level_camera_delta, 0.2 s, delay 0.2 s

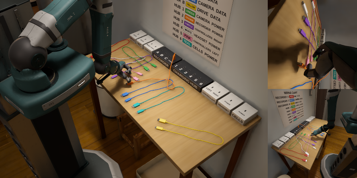R -54 868 1022, 64 76 1, 0 -1 100, 17, tips 19 24 107, 17 69 108, 7 43 74. Base. Camera 897, -3 68 73, 100 5 0

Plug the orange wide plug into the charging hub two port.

R503497490500502500499t498501500i500500500m500500500 B500500500
